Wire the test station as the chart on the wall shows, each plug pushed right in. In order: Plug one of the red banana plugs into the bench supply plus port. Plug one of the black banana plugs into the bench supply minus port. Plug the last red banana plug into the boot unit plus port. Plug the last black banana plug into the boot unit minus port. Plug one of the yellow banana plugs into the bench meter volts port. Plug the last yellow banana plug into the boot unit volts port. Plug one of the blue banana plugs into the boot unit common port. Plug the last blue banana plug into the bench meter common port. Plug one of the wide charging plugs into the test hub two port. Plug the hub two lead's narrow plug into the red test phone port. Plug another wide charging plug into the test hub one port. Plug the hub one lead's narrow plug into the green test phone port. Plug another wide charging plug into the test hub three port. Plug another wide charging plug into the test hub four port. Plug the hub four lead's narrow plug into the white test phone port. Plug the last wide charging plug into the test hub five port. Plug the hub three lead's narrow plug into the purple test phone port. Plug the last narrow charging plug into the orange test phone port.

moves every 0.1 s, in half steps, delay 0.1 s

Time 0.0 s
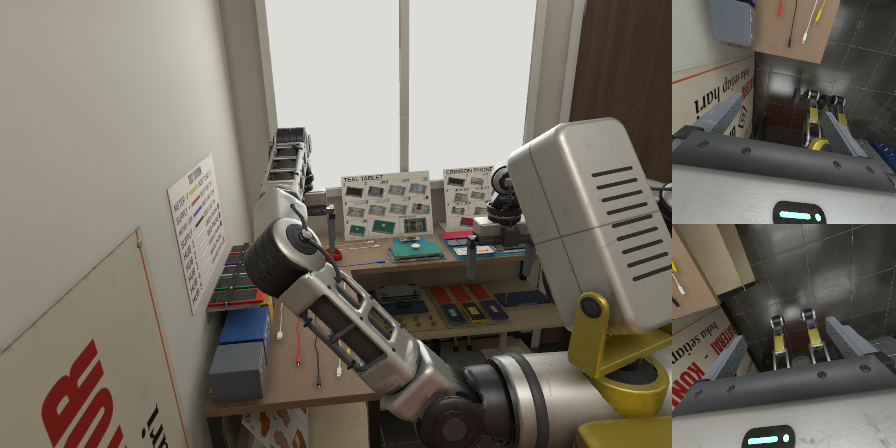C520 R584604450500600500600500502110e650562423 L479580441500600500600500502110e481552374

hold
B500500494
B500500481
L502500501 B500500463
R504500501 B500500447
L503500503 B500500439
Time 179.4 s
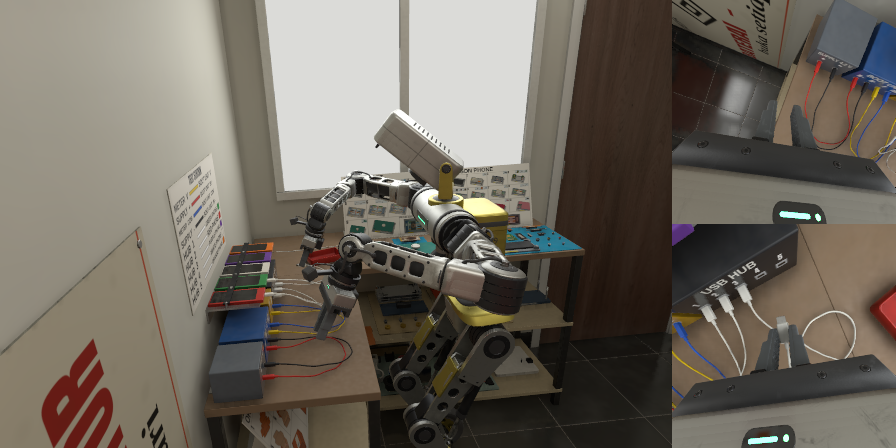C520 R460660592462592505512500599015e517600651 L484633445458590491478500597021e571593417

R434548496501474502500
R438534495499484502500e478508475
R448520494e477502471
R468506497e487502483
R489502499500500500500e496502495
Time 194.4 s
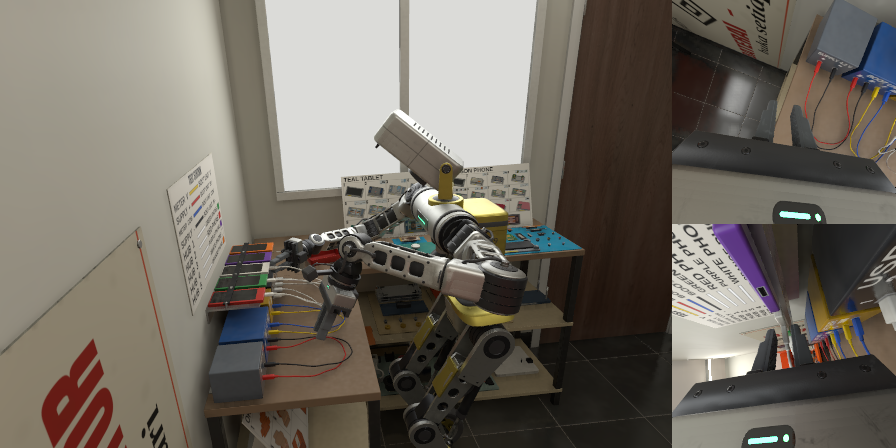C520 R441642556440500420500600500021e531649643 L484633445458590491478500597021e571592417

R520500532506506500500e524492533
R527498544515508500500e525464555
R529498543521510500500e520448561
R526496538525510501500e520460546
R522496533531512499500e521488523
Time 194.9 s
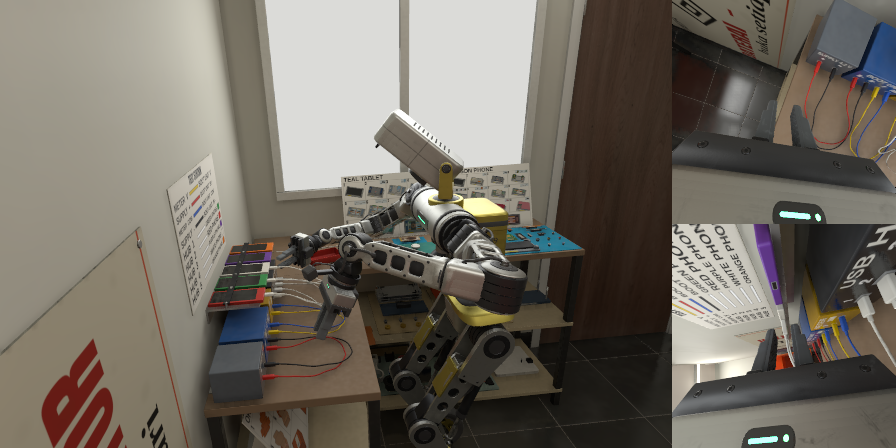C520 R446642564436508424500599510021e536645652 L484633445458590491478500597021e571592417

R519494530535514498500
R518494532535514498500
R516496535534514496500
R519494538536516494500
R522494539533516492500
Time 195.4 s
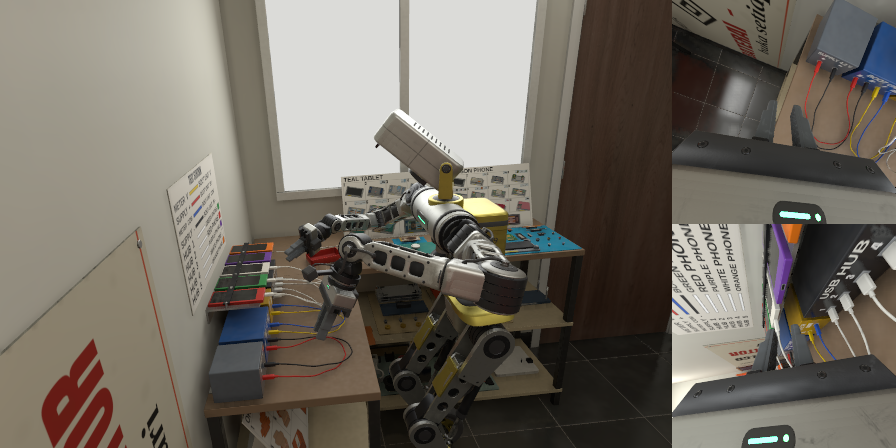C520 R451641573428530438505592539021e540642656 L484633445458590491478500597021e571592417

R523496543533516490500
R522496546532518487500
R524496547531518485500
R524498547529518485500
R524498545528518483500
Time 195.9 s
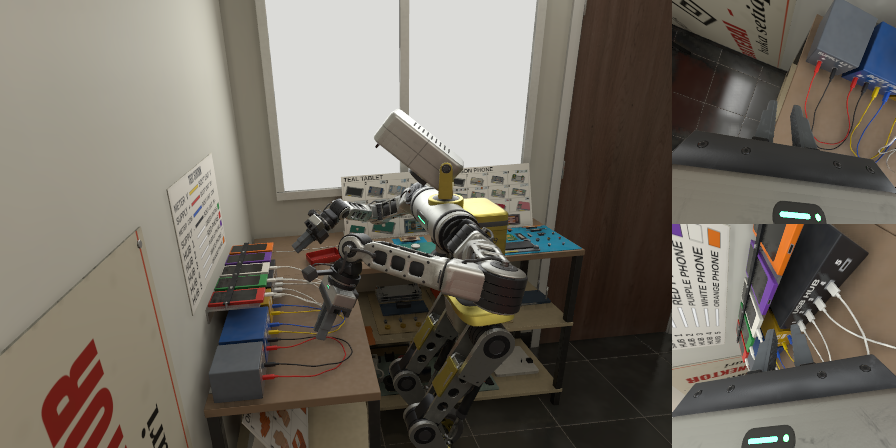C520 R457639584424553463521575563021e539635660 L484633445458590491478500597021e571592417

R524498545528518481500
R524496545527518479500
R522496546527520479500e472472496
R524498545525520478500e471470494
R522498548522520477500e475476493
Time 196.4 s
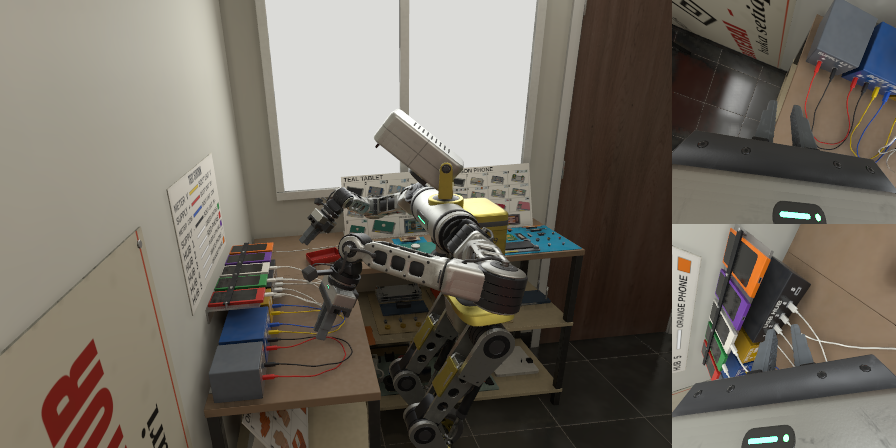C520 R464638597430571491544552573021e533629659 L484633445458590491478500597021e571592417

R524498545522520475500e474484489
R524498545522522475500e475472493
R527500548520524475500e484458503
R531502557516526477503e500454513
R539508563511530480500e517456524
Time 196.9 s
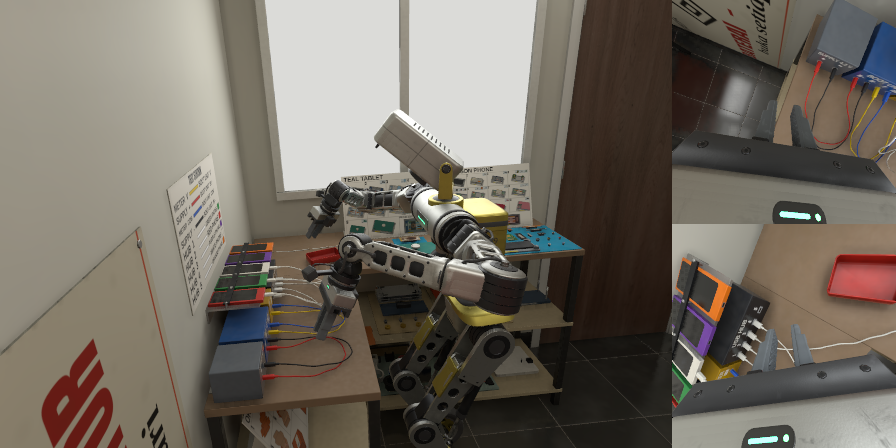C520 R470638609449584519567525570021e528621658 L484633445458590491478500597021e571593417

R547514569508532485500e537458535
R555518575505536490500e554464541
R560522578503538495500e563474538
R560524578501538496500e571480537
R560524578501536496503
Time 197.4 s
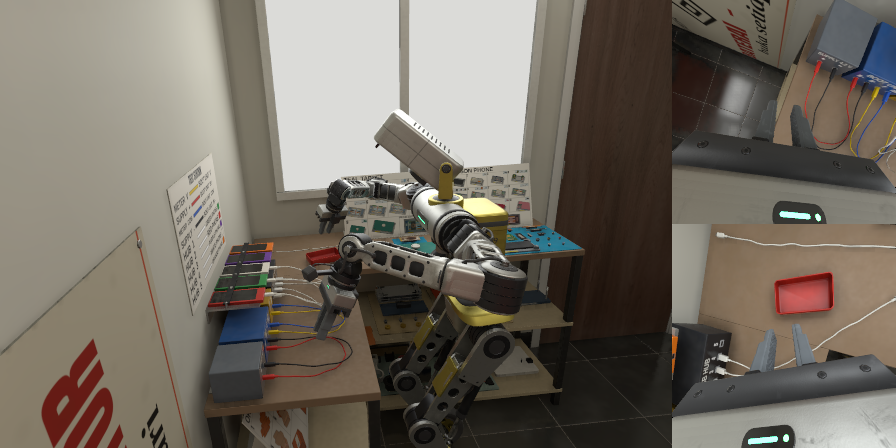C520 R483642628468587537587512547024e539611667 L484633445458590491478500597021e571593417

R560522578503538495500
R560522578503538495500
R560522576501538496500
R560522578501538496500
R560524578501538496500
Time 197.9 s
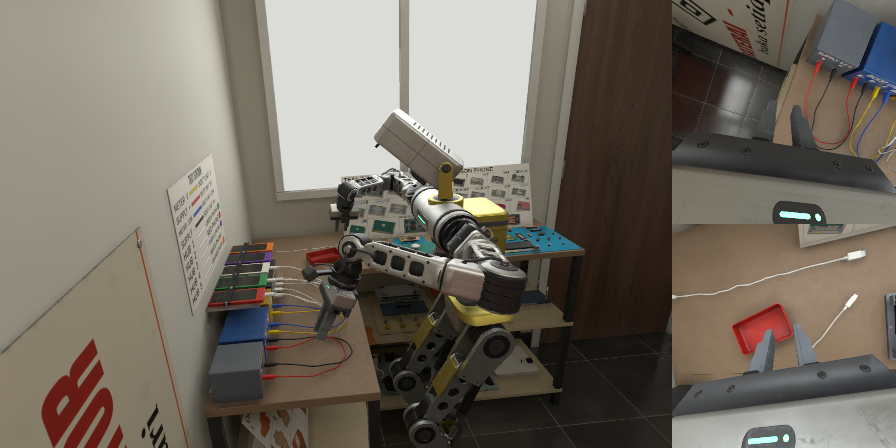C520 R499648650486587547599508514027e559604674 L484633445458590491478500597021e571592417

R560524576498536494500
R560522576499536496500
R560522576501538496500e560474497
R560522576501538496500
R557522575499538496500
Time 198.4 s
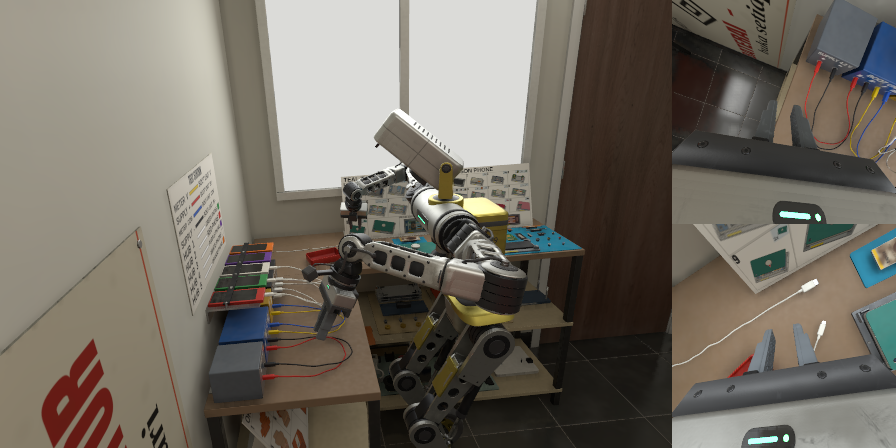C520 R516654670506588548598504480027e577594675 L484633445458590491478500597021e571592417

R556522571499538496500
R550522563499538496500
R536522546499536496500
R525522528499536498500
R512520513500538500500
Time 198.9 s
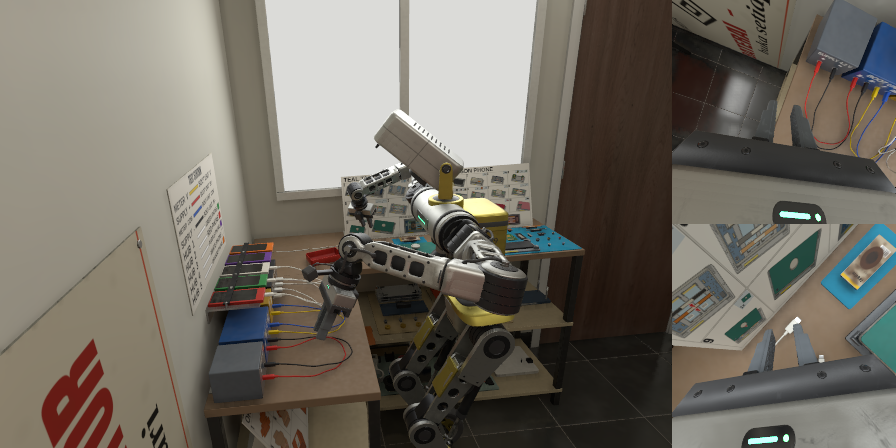C520 R529660688525588541585500447027e584590673 L484633445458590491478500597021e571593417

R507520504500538500500
R504520499500538500500
R502520499500538500500
R501520498500536500500
R501520498500536500500
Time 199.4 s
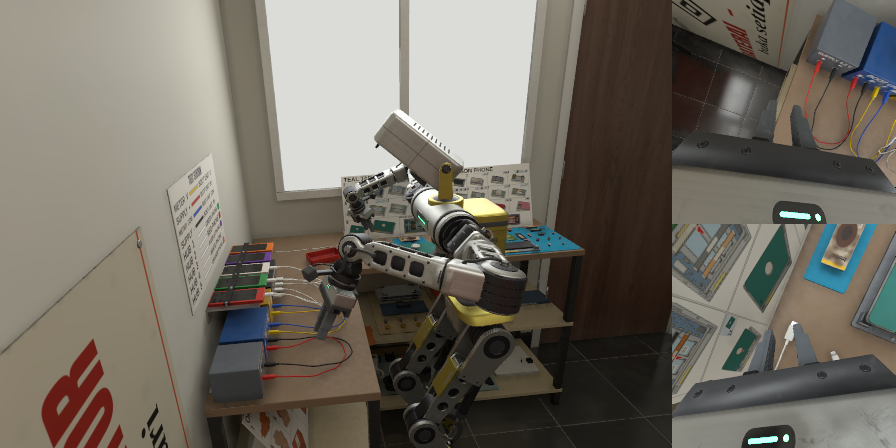C520 R531666690538588529561500421027e578593674 L484633445458590491478500597021e571593417

R501520498500536500500
R501518498500534500500
R499514498500526500500
R499510498500518500500
hold
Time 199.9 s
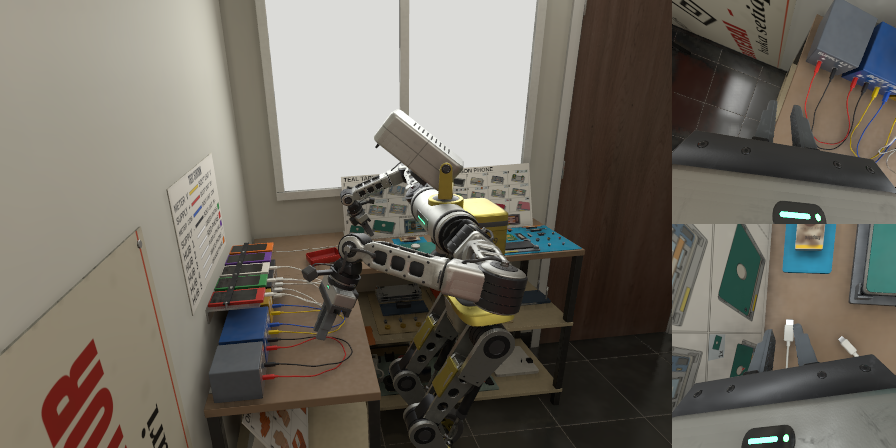C520 R532671689545588516534500406027e574596675 L484633445458590491478500597021e571593417

hold
hold
R501516498500502500500
R505534496500504500500
R505540496
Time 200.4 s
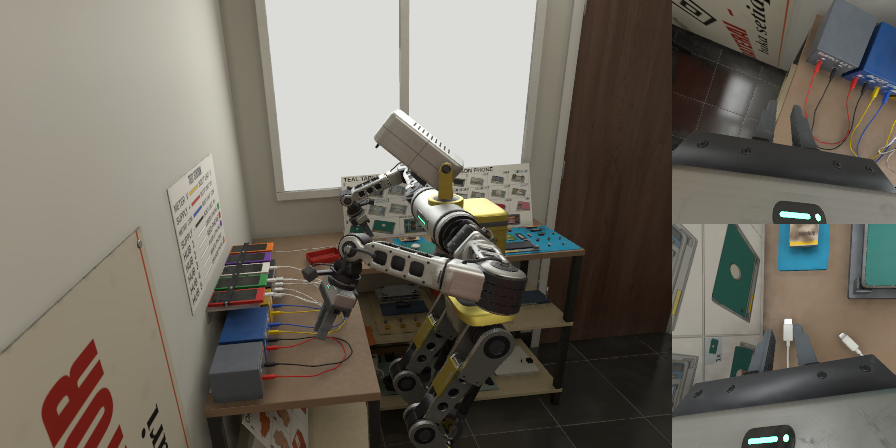C520 R532673689546588514530500405027e573597675 L484633445458590491478500597021e571593417

R501534498
R499518498
R500506500
hold
R501500502500500500473
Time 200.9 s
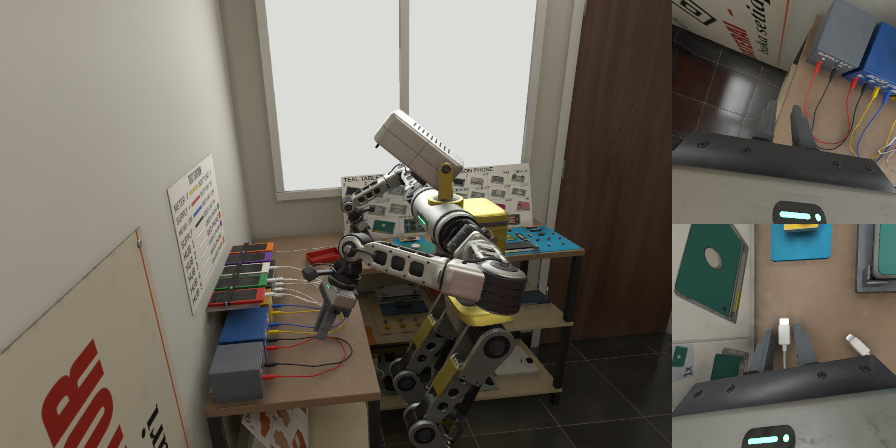C520 R532679688546588514529500404027e571598675 L484633445458590491478500597021e571593417

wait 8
R500502500
hold
hold
R500480500501496502500
R501462502501492502500
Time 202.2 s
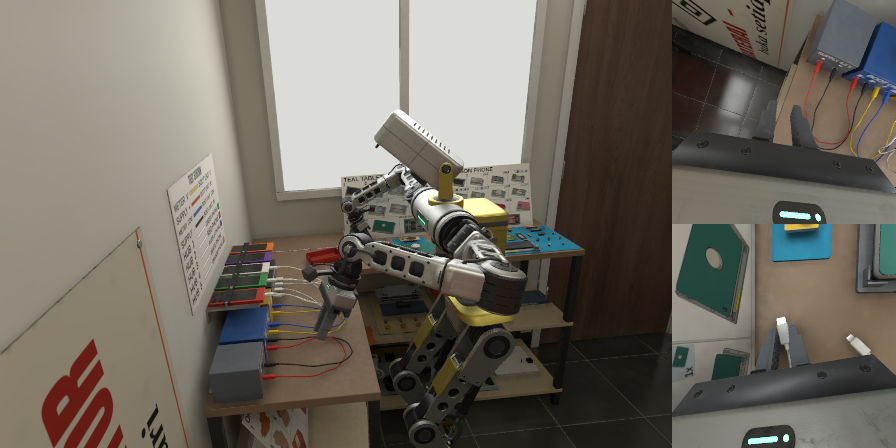C520 R532679688546588514529500404015e571598675 L484633445458590491478500597021e571593417

R501462502500480500500
R499474502499468498500
R499480502500462500500e518496499
R499482502500462500500
R499482502500462500500
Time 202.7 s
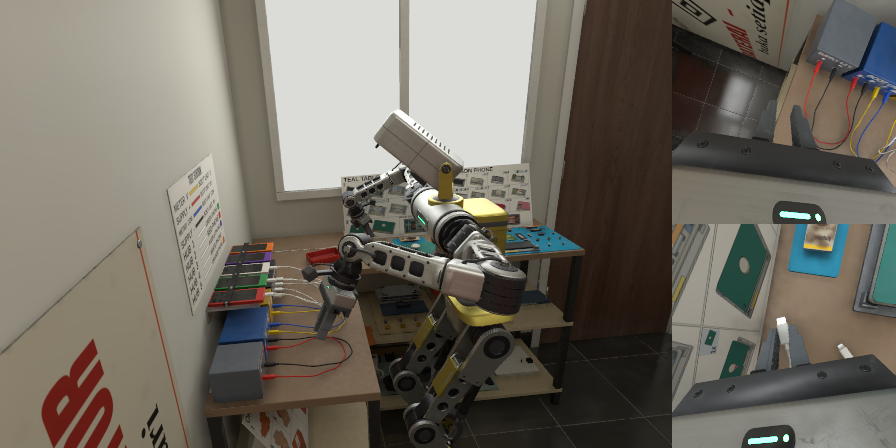C520 R532672689542588523549500413015e576595675 L484633445458590491478500597021e571592417

R499482502500462500500
R499482502500462500500
R496482501500462500500
R488480501500462500500
R475474501500462500500
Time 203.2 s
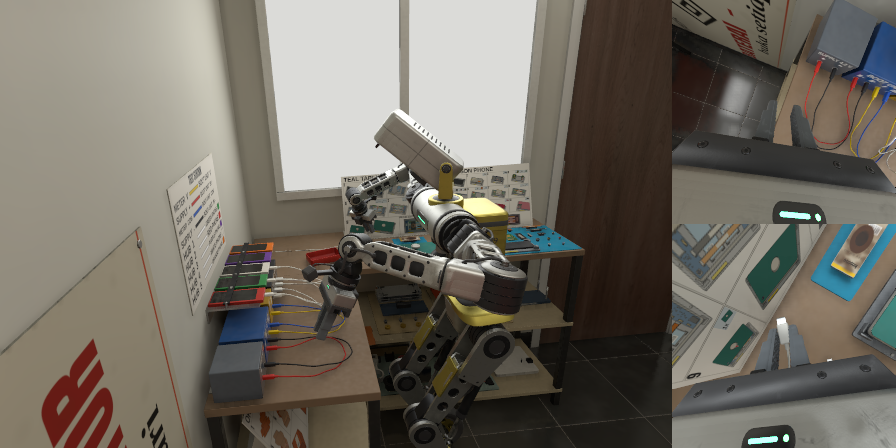C520 R532667689531588537576500435015e582592674 L484633445458590491478500597021e571592417

R447466497500464500500
R421458494500464500500
R404452493500464500500
R400450492500464500500
R399450490500464500500
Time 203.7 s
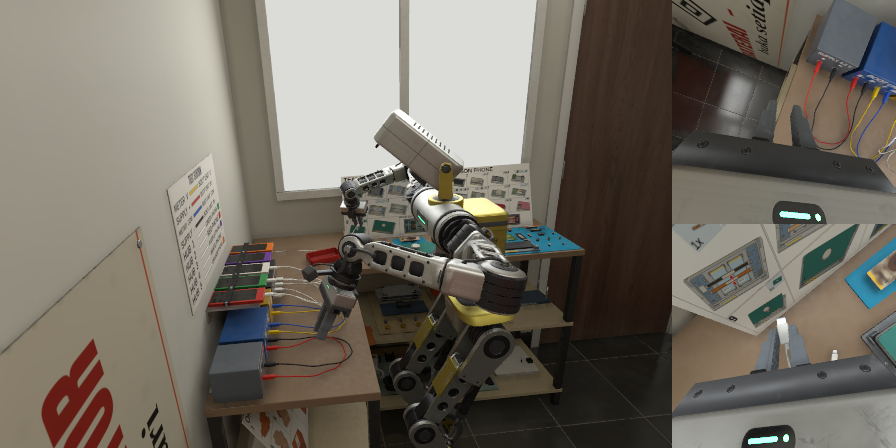C520 R516657688517588545594500465015e577594675 L484633445458590491478500597021e571592417

R399452490500464500500
R398450486500464500500
R399450482502464501500
R403448474502464501500
R407446469500462500500
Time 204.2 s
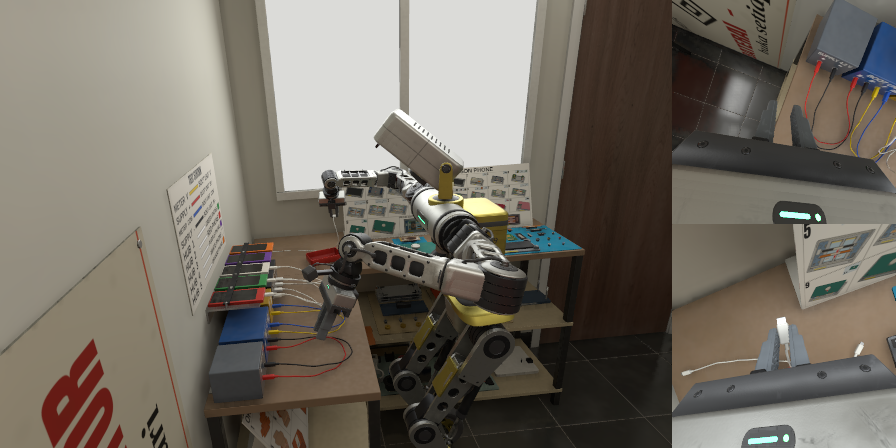C520 R489643685501588548600500497015e558604674 L484633445458590491478500597021e571592417

R411446459500462500500
R416446448501462502500e429504473
R425446435501462502500e435496471
R434448425501464502500e437490469
R450452415500466500500
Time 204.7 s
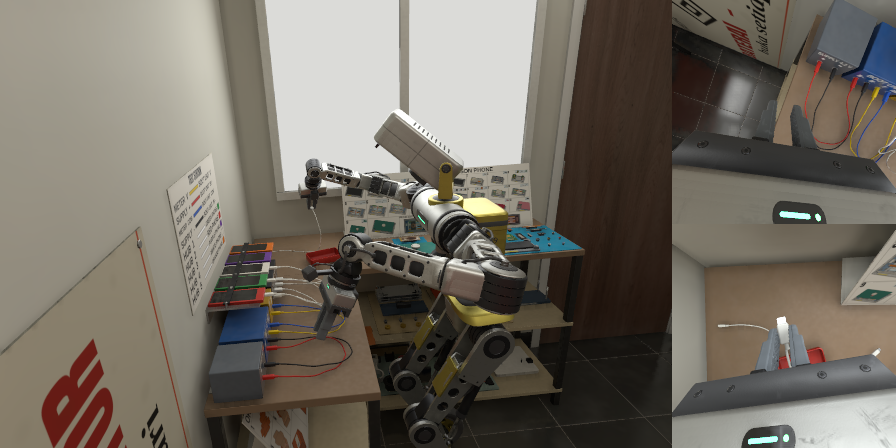C520 R466629672485588545595500532015e538608667 L484633445458590491478500597021e571592417

R462454407500470500500
R479460400500474500500e462476476
R491466396500476500500e473460481 Le500498500
R500472392500476500500e480458483
R503482391500474500500e474464476
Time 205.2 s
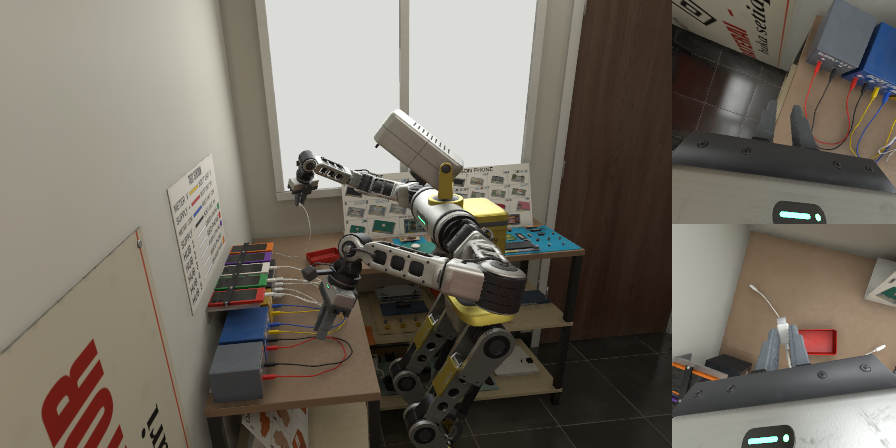C520 R457617647473588540583500556015e526602659 L484633445458590491478500597021e571592417

R501494391500470500500e479468479
R500510394498466501500e484468482
R500528406498464499500e490480488
R497546420498464499500e491500492
R496562437500462500500
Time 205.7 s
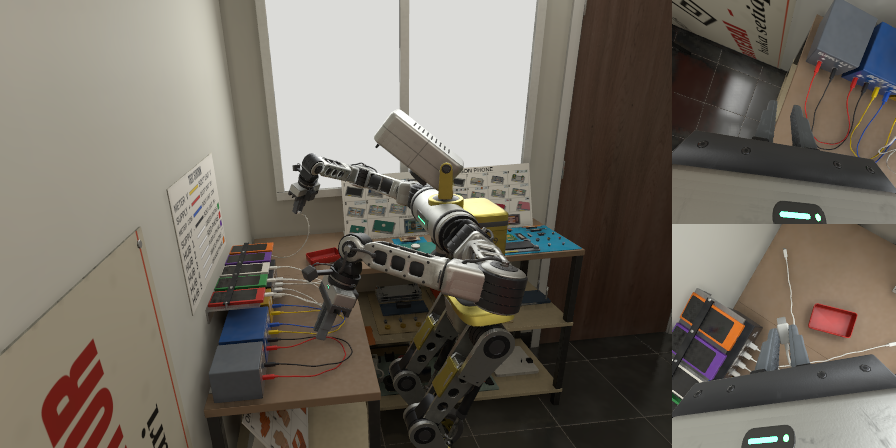C520 R457617619463587531563500577015e521594654 L484633445458590491478500597021e571593417

R494574452500460500500
R493584469498462499500
R493592477498462501500
R493596483500462500500
R492598486500462500500
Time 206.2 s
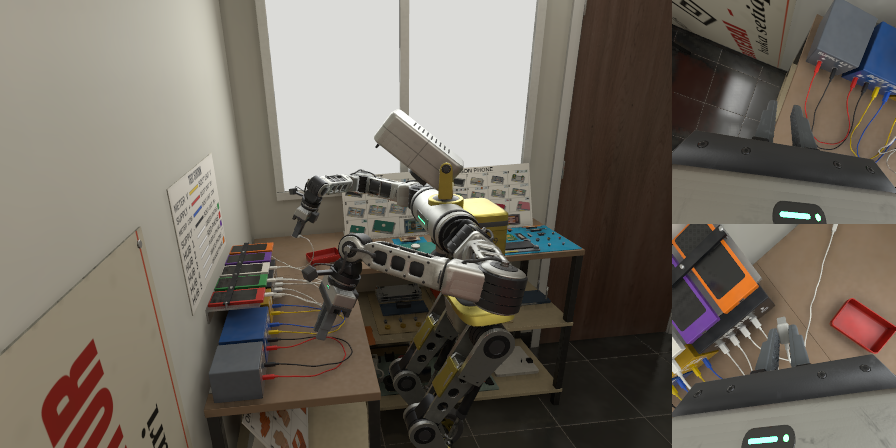C520 R456638606455588516533500595015e522602656 L484633445458590491478500597021e571593417

R490600486500462500500
R485598486498462501500
R471588488498468501500
R457574490500476500500
R450550492500486500500
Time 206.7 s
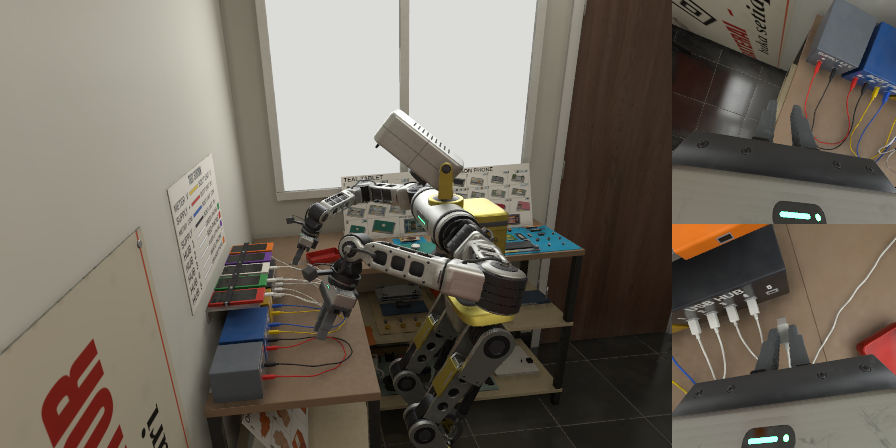C520 R452663603452588500499500600015e525612658 L484633445458590491478500597021e571593417

R453528495
R470510498501498502500
R489502499
hold
hold
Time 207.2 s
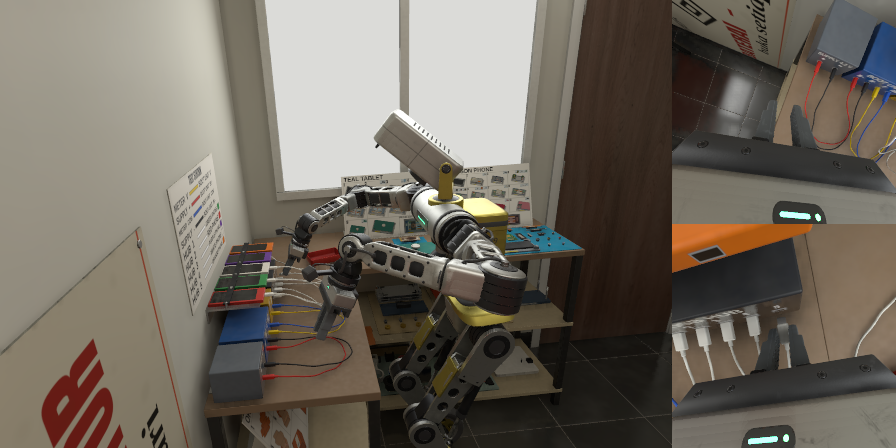C520 R443671601452588497492500600015e520615653 L484633445458590491478500597021e571593417

hold
hold
hold
hold
R494500500
R487500498
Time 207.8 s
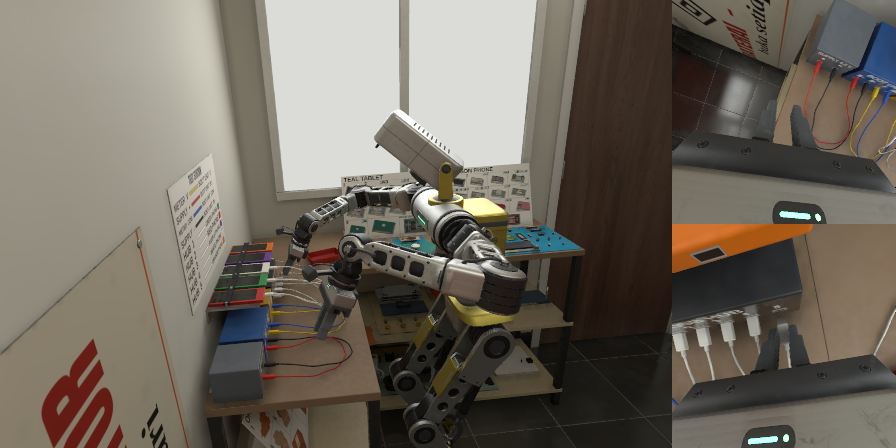C520 R443671601452588497492500600015e520615653 L484633445458590491478500597021e571593417

R484500496
R485500498
R485500498
R481500499
R477500499
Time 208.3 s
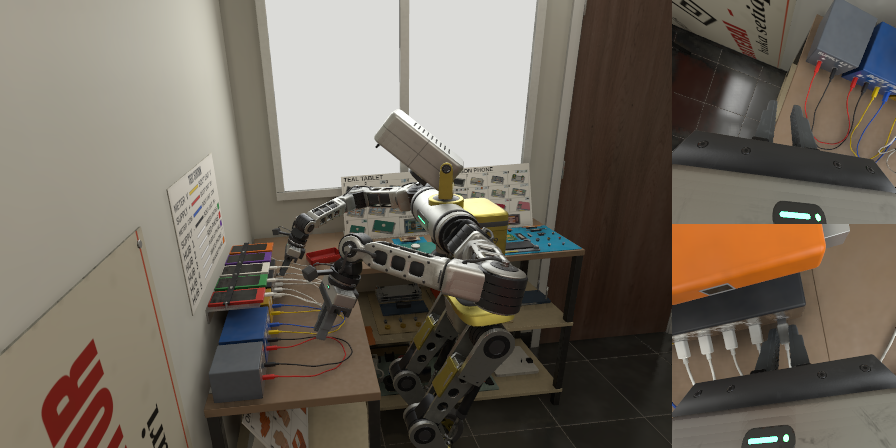C520 R439671601452588497492500600015e518615651 L484633445458590491478500597021e571593417

R472500498499500502500
hold
hold
R491500498e501494502
R498500501
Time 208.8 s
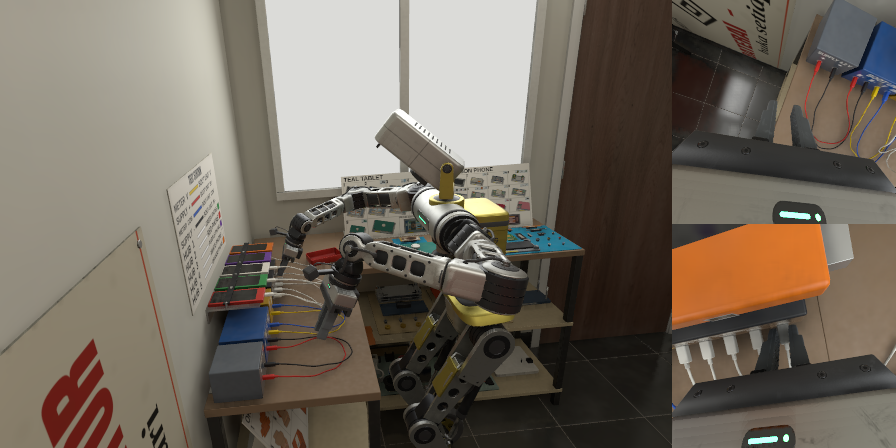C520 R438671601454589497493500600015e517616650 L484632445458590491478500597021e571593417

R500500500
hold
hold
R499500498500500500512
hold
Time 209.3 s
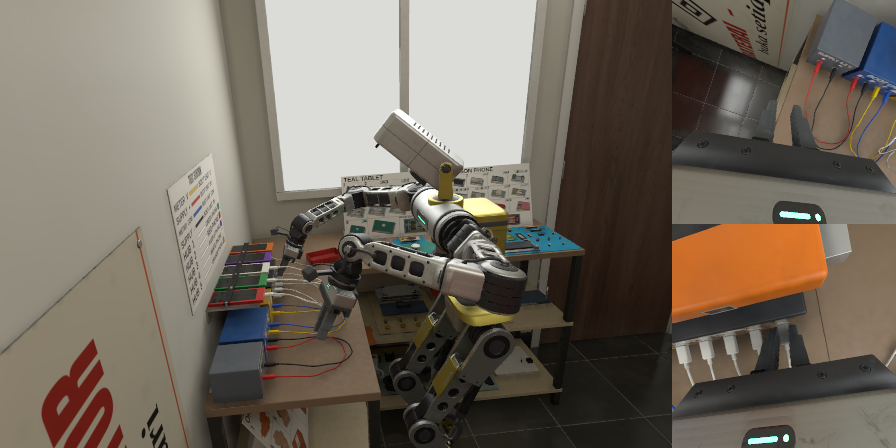C520 R438671601452588496493500600015e518615651 L484633445458590491478500597021e571592417

hold
hold
R502498501
R515482502
R531464506500502500500
R547462519499512498500
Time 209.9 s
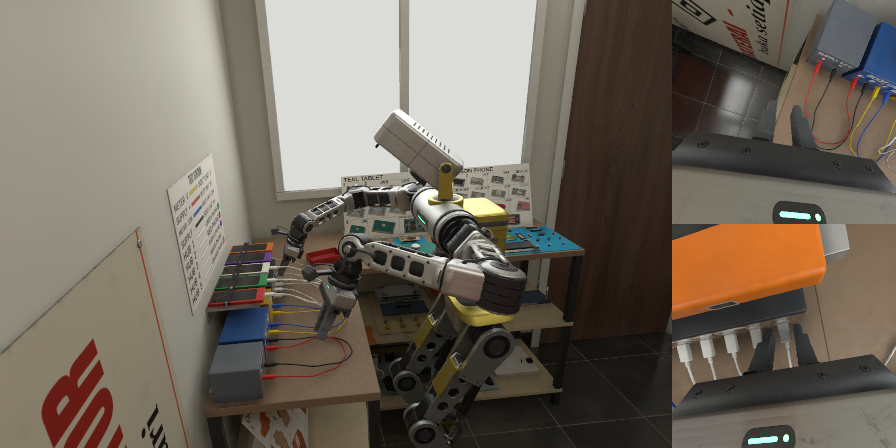C520 R439670601452588496492500600027e518614651 L484633445458590491478500597021e571592417

R560474533499524498497
R565486544501534496500
R564492548501538496500
R565496550499538496500
R565498550499538496500
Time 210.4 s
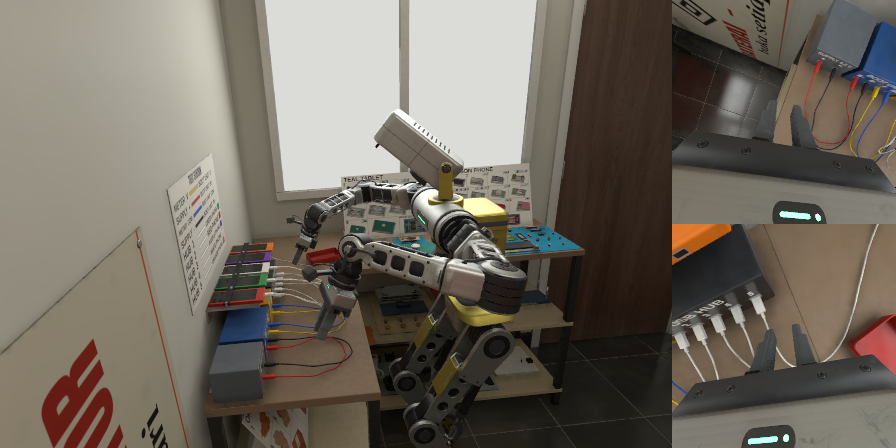C520 R454663610454588507515500599024e527611660 L484633445458590491478500597021e571592417

R565498550499538496500
R564498548499538496500
R564498548499538496497
R564500548498538494500
R566500547498538494500
